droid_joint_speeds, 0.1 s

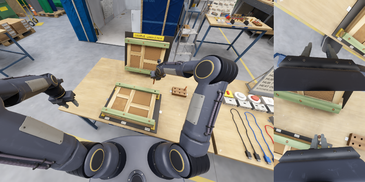R joints -8 43 -2 87 -38 28 26, 637 -157 189, 48 5 -88, 10 -99 0, 10. L joints -6 8 -40 108 -14 55 -14, 341 422 232, 0 0 -100, 20 -98 0, 51. Torso joints 587. Base. Head 0 53. Camera 47 1 773, 61 0 -80, 0 -100 0

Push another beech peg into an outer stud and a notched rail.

[-0.45, 0.24, 0.11, -0.28, 0.01, 0.24, 0.03, 0.95, 0.00, 0.00, 0.00, 0.00, 0.00, 0.00, 0.00, 0.53, 0.000, 0.000, 0.000, 0.00, 0.00, 0.00]
